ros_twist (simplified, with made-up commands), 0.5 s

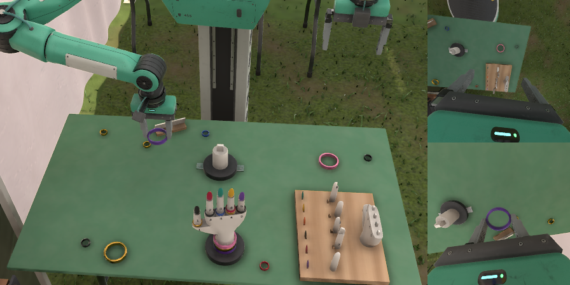R 439 -107 125, -1 0 -100, 5 -100 0, 54. L 380 361 417, 0 0 -100, 0 100 0, 110. Base. Camera 1388 207 1094, -69 -12 -71, -16 99 -1

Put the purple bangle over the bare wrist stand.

right_twist: {linear: {x: -0.023, y: 0.225, z: 0.045}, angular: {x: -0.02, y: -0.01, z: 0.04}}
right_gripper: {position: 0.051}
left_twist: {linear: {x: 0.000, y: 0.001, z: 0.000}, angular: {x: 0.00, y: 0.00, z: 0.00}}
left_gripper: {position: 0.110}
cmd_vel: {linear: {x: 0.000, y: 0.000}, angular: {z: 0.000}}
